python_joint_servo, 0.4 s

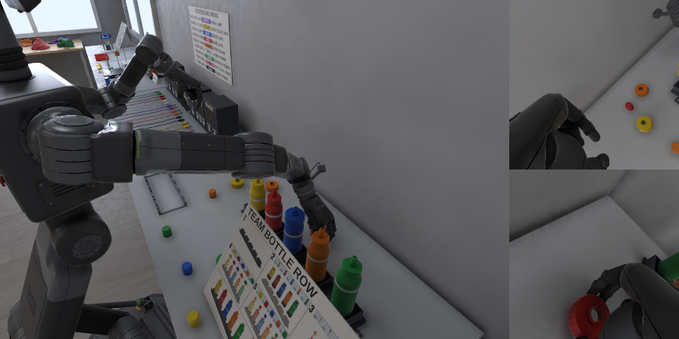R joints 76 25 -124 45 -105 73 -50, 550 -397 33, 0 -1 -100, -9 -100 1, 47, tips 15 15 124, 24 77 125, 5 77 125, -9 40 61, -21 40 55. L joints 57 31 -36 118 51 -102 31, 452 117 351, 0 0 -100, -91 42 0, 8, tips 15 -30 125, 15 -63 126, 6 -43 75, -10 -40 66, -22 -39 59. Torso joints 390. Base. Camera -64 -742 732, 57 60 -56, 72 -69 -1
right.servo_j([1.323, 0.433, -2.166, 0.790, -1.834, 1.270, -0.876])
right.gripper.move(0.047)
right.move_thumb(0.015, 0.015, 0.124)
right.move_index(0.024, 0.077, 0.125)
right.move_middle(0.005, 0.077, 0.125)
right.move_ring(-0.009, 0.040, 0.061)
right.move_little(-0.021, 0.040, 0.055)
left.servo_j([0.991, 0.536, -0.632, 2.065, 0.896, -1.784, 0.549])
left.gripper.move(0.008)
left.move_thumb(0.015, -0.030, 0.125)
left.move_index(0.015, -0.063, 0.126)
left.move_middle(0.006, -0.043, 0.075)
left.move_ring(-0.010, -0.040, 0.066)
left.move_little(-0.022, -0.039, 0.059)
torso.move(0.390)
base.move(0.000, 0.000, 0.000)

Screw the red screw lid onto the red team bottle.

right.servo_j([1.601, 0.569, -2.171, 1.214, -1.878, 1.413, -0.876])
right.gripper.move(0.032)
right.move_thumb(0.018, 0.053, 0.112)
right.move_index(0.022, 0.057, 0.120)
right.move_middle(0.005, 0.056, 0.118)
right.move_ring(-0.009, 0.041, 0.057)
right.move_little(-0.021, 0.040, 0.052)
left.move_index(0.016, -0.063, 0.126)
left.move_middle(0.006, -0.043, 0.074)
left.move_little(-0.021, -0.039, 0.060)
